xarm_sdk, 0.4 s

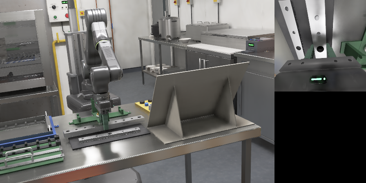R 634 -188 31, 0 0 -100, -99 17 0, 40. Base. Camera 1858 -686 524, -85 47 -26, 50 86 -8
arm.set_servo_cartesian([634.0, -188.3, 30.7, 179.9, -0.1, -99.9])
arm.set_gripper_position(306)
base.move(0.0, 0.0, 0.0)

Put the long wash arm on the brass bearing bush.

arm.set_servo_cartesian([601.5, -179.0, 92.2, 180.0, -0.1, -99.9])
arm.set_gripper_position(228)
base.move(0.0, -0.1, 0.0)
